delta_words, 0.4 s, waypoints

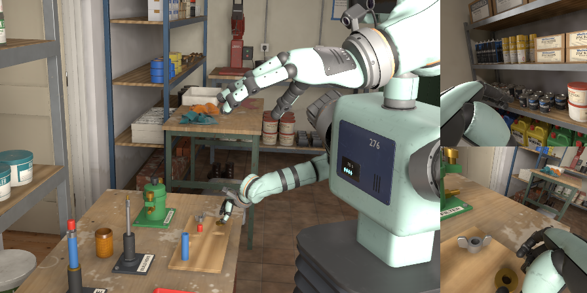R 19 691 1466, -48 88 -3, -5 0 100, 30, tips 13 10 91, 13 68 91, 5 37 63. L 41 108 523, -67 68 31, 63 29 72, 81, tips 13 10 103, 18 -89 104, 3 -89 105. Base. Camera 719, 1 29 96, 100 -3 0

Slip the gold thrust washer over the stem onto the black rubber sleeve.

R left 1 near 1 open 1t500500500i500500500m500500500 L right 0 tipaway 0 B500500500
